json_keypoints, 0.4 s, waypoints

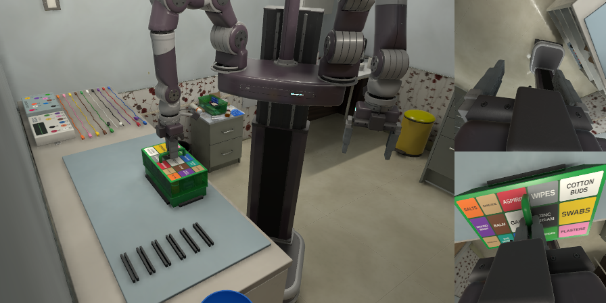R 301 -312 137, 0 0 -100, -64 -77 0, 11. L 375 279 299, 0 0 -100, 0 -100 0, 94. Base. Camera 1185 134 718, -83 -24 -50, -28 96 2
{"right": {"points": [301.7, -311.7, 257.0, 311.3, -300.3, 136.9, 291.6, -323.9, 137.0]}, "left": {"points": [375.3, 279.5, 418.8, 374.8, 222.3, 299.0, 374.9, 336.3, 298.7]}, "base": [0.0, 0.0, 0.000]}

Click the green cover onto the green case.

{"right": {"points": [302.8, -311.7, 259.1, 308.9, -304.7, 139.0, 296.1, -320.1, 139.2]}, "left": {"points": [377.8, 277.2, 419.3, 377.1, 220.1, 299.3, 377.2, 334.1, 299.2]}, "base": [0.1, 0.1, 0.000]}
